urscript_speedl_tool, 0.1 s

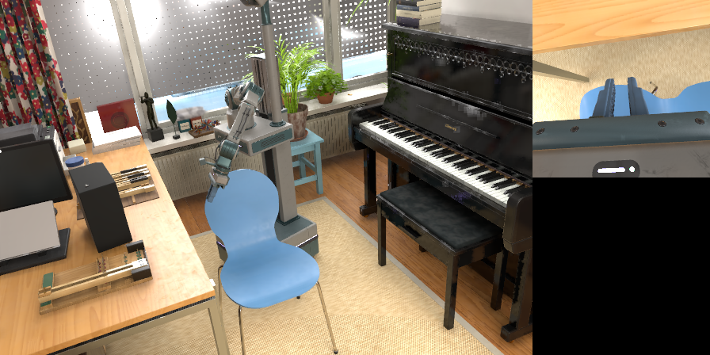R -345 905 1707, -48 86 -17, -32 0 95, 16. Base. Camera 1039, -5 44 90, 99 12 0

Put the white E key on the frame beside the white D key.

speedl(in_tool([0.072, 0.155, 0.016, 0.05, -0.01, -0.07]), a=5)
rq_move(217)
set_base([0.000, 0.000, 0.00])
